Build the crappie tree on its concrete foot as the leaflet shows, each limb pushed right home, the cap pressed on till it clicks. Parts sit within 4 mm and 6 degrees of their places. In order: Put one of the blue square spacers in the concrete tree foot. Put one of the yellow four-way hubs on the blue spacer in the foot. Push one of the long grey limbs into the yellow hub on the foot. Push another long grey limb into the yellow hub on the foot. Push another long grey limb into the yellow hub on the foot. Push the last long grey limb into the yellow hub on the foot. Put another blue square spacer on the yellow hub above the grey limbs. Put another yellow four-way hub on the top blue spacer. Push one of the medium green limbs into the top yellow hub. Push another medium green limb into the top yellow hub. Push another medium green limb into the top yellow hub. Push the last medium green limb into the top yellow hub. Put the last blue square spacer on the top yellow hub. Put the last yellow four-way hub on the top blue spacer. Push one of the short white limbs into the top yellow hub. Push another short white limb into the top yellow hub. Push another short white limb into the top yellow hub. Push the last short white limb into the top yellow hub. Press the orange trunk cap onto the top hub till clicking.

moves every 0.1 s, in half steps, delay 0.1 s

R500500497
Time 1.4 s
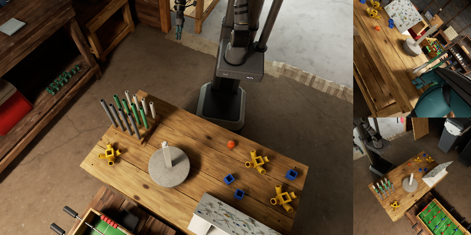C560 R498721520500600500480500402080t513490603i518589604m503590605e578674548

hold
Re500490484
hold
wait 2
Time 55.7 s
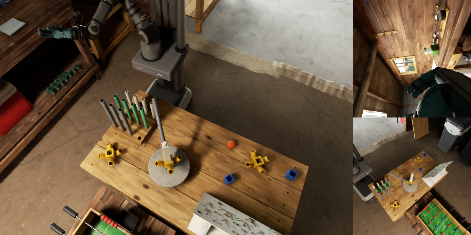C560 R352659452476425438407536494037t506515604i518564606m504565606e414681554

B501472554
B501470559
B502467564
B502465569
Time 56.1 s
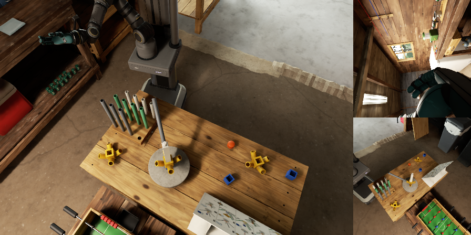C560 R357659441486425435409536479037t506515604i518564606m504565606e402681551

B502463573
B502461576
B503459579
B503458581
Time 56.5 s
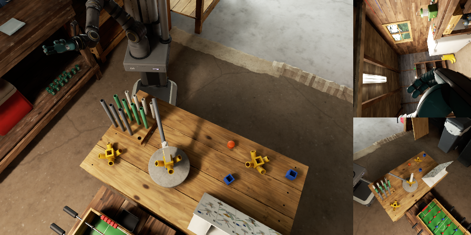C560 R366659427500425434416536460037t506515604i518564606m504565606e386681544

B503457583
B503457584
B503457585
B503457585
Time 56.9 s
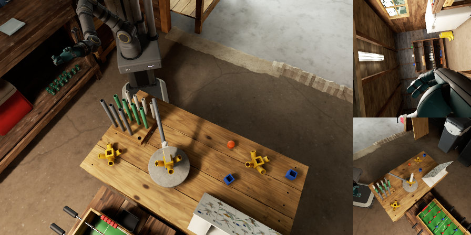C560 R380659414516425436428536440037t506515604i518564606m504565606e371681532

B503457585
B503457584
B503458582
B503459579
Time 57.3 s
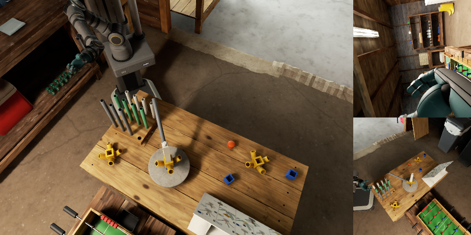C560 R398659405532425442446536424037t506515604i518564606m504565606e358681517

B502461576
B502462573
B502464570
B502467566
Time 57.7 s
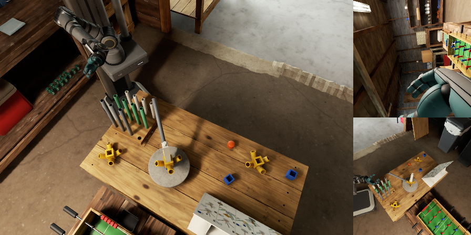C560 R413659400543425450462536415037t506515604i518564606m504565606e351681500

B502469561
B501472555
B501474549
B501477544
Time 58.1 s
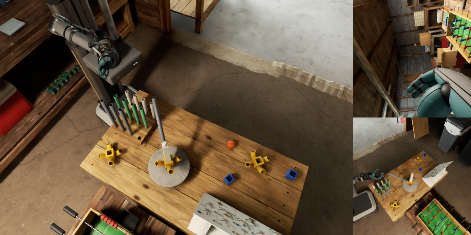C560 R429659399553425460481536408037t506515604i518564606m504565606e348681486

B500481538
B500484531
B500488524
B500491518
